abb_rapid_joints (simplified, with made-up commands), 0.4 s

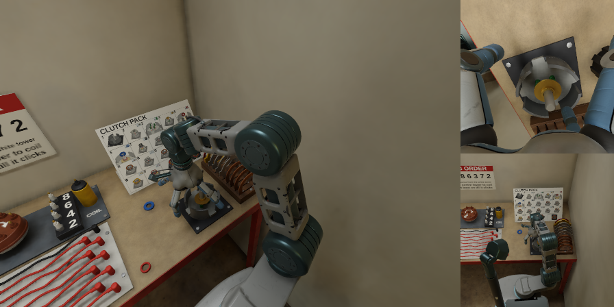R joints 81 -93 14 104 0 62 77, 448 -92 976, 0 0 -100, 42 -91 0, 132, tips 0 -75 157, 124 0 138, 0 76 158, -125 0 137. Torso joints 584. Base. Camera 4 107 1566, 57 -51 -64, -66 -75 0
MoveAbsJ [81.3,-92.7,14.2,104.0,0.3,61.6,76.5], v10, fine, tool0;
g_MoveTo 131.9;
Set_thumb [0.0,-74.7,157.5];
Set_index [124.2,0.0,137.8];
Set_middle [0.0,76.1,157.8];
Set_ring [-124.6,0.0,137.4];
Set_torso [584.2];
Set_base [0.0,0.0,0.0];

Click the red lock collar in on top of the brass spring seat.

MoveAbsJ [78.4,-95.3,13.6,106.0,-0.2,60.4,65.2], v100, fine, tool0;
g_MoveTo 98.6;
Set_thumb [0.0,-55.6,157.6];
Set_index [123.6,0.0,137.5];
Set_middle [0.0,58.7,157.8];
Set_ring [-123.6,0.0,137.5];
